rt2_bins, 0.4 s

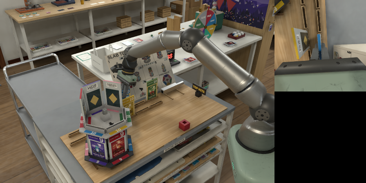R 653 -264 986, 19 19 -96, 72 -70 0, 6. Base. Camera 389 890 1741, 14 -84 -53, -99 -15 -2

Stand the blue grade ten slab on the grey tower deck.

0 127 132 179 128 128 127 255 128 128 128
